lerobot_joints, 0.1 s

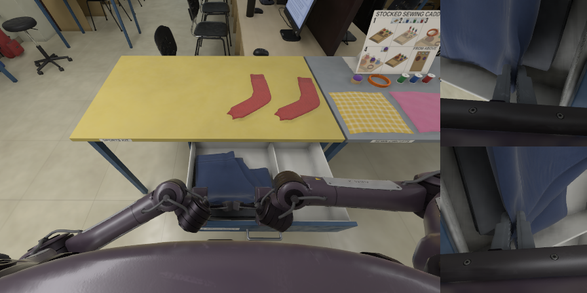R joints 51 50 -94 130 -64 -67 65, 323 -137 106, 44 -1 -90, 90 -1 44, 7. L joints 11 31 -55 123 -70 -85 40, 323 62 106, 44 0 -90, -90 1 -44, 7. Torso joints 694. Base. Head 0 55. Camera 125 -1 739, 57 0 -82, 0 -100 0
{"right_j1.pos": 50.5, "right_j2.pos": 49.9, "right_j3.pos": -94.3, "right_j4.pos": 130.0, "right_j5.pos": -64.1, "right_j6.pos": -66.7, "right_j7.pos": 65.4, "right_grip.pos": 6, "left_j1.pos": 11.0, "left_j2.pos": 31.4, "left_j3.pos": -55.0, "left_j4.pos": 123.0, "left_j5.pos": -70.0, "left_j6.pos": -85.5, "left_j7.pos": 40.3, "left_grip.pos": 6, "t1.pos": 693.8, "forward.pos": 0.0, "left.pos": 0.0, "turn_left.pos": 0.0, "pan.pos": 0.0, "tilt.pos": 55.1}

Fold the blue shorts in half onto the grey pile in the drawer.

{"right_j1.pos": 50.3, "right_j2.pos": 49.5, "right_j3.pos": -92.8, "right_j4.pos": 128.2, "right_j5.pos": -66.8, "right_j6.pos": -61.9, "right_j7.pos": 66.3, "right_grip.pos": 5, "left_j1.pos": 4.0, "left_j2.pos": 27.8, "left_j3.pos": -47.3, "left_j4.pos": 121.6, "left_j5.pos": -68.3, "left_j6.pos": -86.0, "left_j7.pos": 30.9, "left_grip.pos": 0, "t1.pos": 694.1, "forward.pos": 0.0, "left.pos": 0.1, "turn_left.pos": 0.0, "pan.pos": 0.0, "tilt.pos": 55.1}
